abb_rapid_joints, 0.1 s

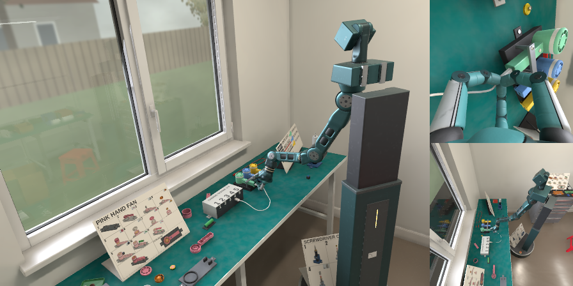R joints -40 19 63 25 -72 44, 455 339 805, 55 25 -80, 82 -37 44, 1, tips 0 -10 136, 5 3 134, -9 5 136. Torso joints 764. Base. Camera -1171 925 1803, 91 -19 -37, -24 -97 -10
MoveAbsJ [-39.6,19.4,62.9,24.9,-72.0,43.5], vmax, fine, tool0;
g_MoveTo 0.6;
Set_thumb [0.0,-9.6,136.2];
Set_index [5.0,2.9,134.1];
Set_middle [-9.0,5.2,136.3];
Set_torso [763.9];
Set_base [0.0,0.0,0.0];

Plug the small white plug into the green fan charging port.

MoveAbsJ [-39.7,18.9,64.0,24.8,-72.3,43.8], vmax, fine, tool0;
g_MoveTo 5.9;
Set_thumb [0.0,4.9,124.3];
Set_index [-9.9,-6.1,119.1];
Set_middle [9.0,-5.3,118.3];
Set_base [0.3,0.0,0.0];
